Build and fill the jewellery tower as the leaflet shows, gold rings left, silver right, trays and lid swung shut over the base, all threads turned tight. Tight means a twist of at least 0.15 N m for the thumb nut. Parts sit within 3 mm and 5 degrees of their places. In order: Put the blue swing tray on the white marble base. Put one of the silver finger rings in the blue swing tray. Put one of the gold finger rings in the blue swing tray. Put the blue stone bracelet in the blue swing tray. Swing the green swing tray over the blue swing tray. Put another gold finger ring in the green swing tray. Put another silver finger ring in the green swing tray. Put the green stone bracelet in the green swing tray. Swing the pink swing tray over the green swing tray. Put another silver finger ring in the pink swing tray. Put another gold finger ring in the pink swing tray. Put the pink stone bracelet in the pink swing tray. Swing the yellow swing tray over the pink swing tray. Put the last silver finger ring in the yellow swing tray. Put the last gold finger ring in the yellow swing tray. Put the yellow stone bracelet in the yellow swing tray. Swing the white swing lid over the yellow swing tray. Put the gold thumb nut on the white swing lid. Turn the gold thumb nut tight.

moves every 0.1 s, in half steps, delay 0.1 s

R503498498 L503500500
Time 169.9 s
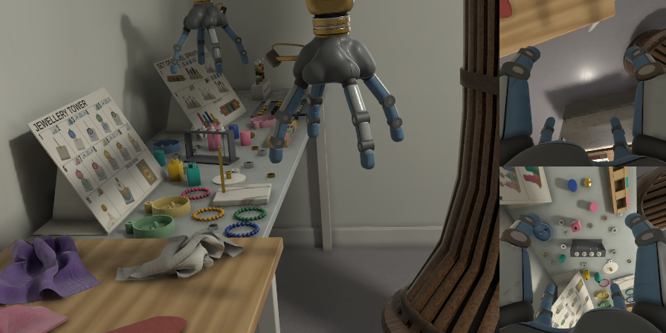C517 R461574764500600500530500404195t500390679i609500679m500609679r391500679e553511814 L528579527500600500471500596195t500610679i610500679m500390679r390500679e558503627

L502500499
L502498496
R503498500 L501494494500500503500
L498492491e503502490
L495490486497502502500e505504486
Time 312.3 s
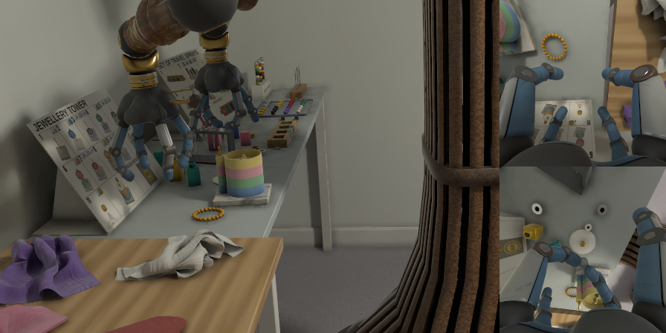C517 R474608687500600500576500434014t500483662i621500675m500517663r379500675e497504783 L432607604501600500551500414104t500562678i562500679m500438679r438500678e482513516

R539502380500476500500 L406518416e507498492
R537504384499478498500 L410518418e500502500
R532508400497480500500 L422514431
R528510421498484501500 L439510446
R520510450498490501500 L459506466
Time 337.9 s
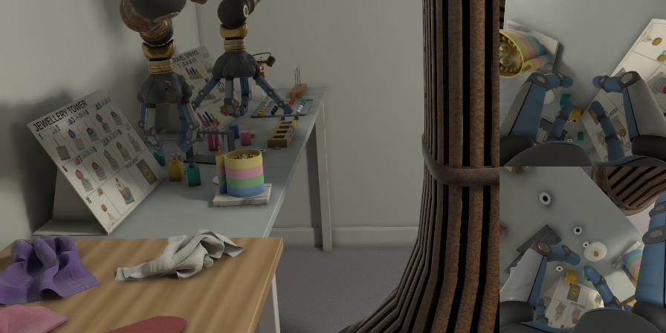C517 R482605720498600491476491403019t500481663i644500659m500520663r354500658e536502811 L444607662500600499445500416060t500540679i539500679m500460679r460500679e457511562

R509502624504468499500 L581524589503542500500e488518590
R509502624504468499500 L579540583501540502500
R511504623507468500500 L577556575500538500500
R511508623507468500500 L571566567502534499500
R511512623506468501500 L559566551502528499500
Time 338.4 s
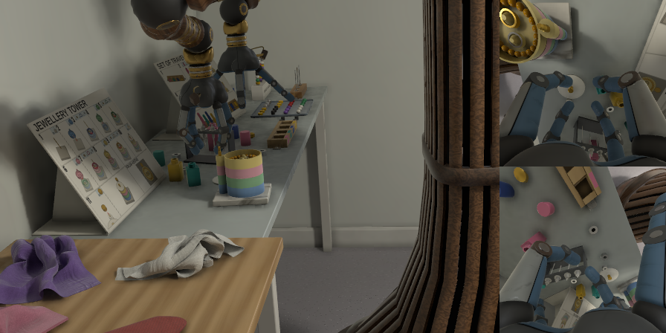C517 R484607755500600494506494400019t500481663i644500659m500520663r354500657e556489817 L465619685500600499418500442060t500540679i540500679m500460679r460500679e456519586

R511514623506468501500e549474508 L544560534503520500500e510532550
R511514623506468501500e542480506 L529542521503512500500
R509520621506468501500e536490505 L516526511501506502500
R509536611504470502500e528510504 L507510502
R509552601504474502500e514530502
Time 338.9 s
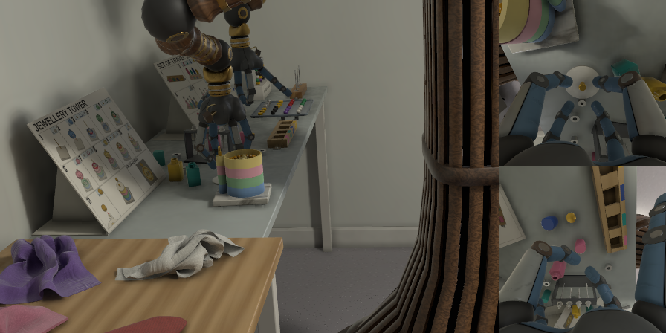C517 R486612786501600498533497406019t500481663i644500659m500520663r354500657e566485819 L472630692500600499412500452060t500540679i540500679m500460679r460500679e457524594

R509564574504480502500e504542502 L500500497
R505562546504488502500e494546499
R503548523504494502500e489538498
R502530509
R502512499503498500500
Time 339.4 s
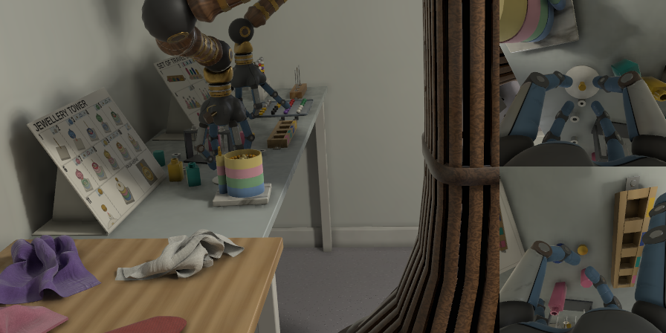C517 R487628802500600499546499411019t500481663i644500659m500520663r354500657e569494819 L472630692500600500412500452060t500540679i540500679m500460679r460500679e457524594

hold
hold
L502498499500502500500
hold
hold
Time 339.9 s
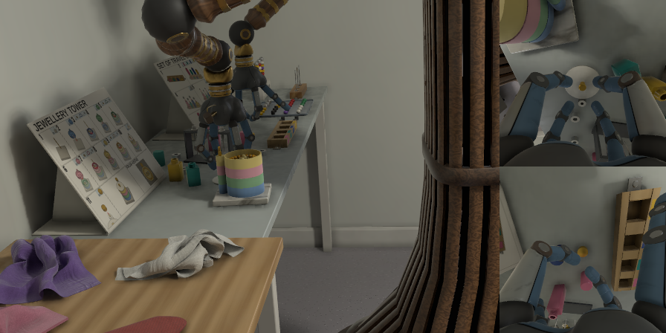C517 R487628802500600500546500411019t500481663i644500659m500520663r354500657e568495819 L472630692500600500412500452060t500540679i540500679m500460679r460500679e457524594

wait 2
L502498496
R501498494 L501500494
L501500494
hold
R500496497
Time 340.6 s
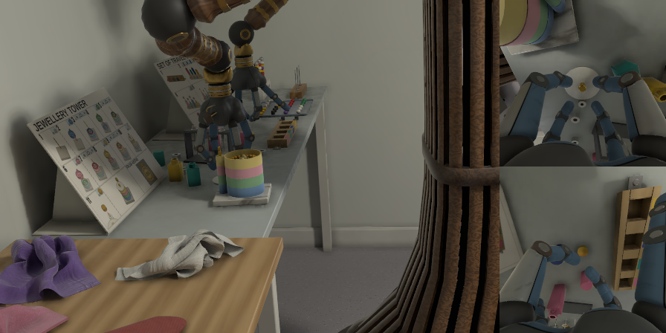C517 R486628801500600500546500411019t500481663i644500659m500520663r354500657e568495819 L471630691500600500412500452060t500540679i540500679m500460679r460500679e457524594

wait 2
Rt500492505i499500500m500508505r503500503
Rt500468517i489500509m500529515r514500511
Rt500443519i479500513m500564519r526500517
Rt500428510i473500515m500572511r531500518
Rt500447499i477500510m500560499r523500511
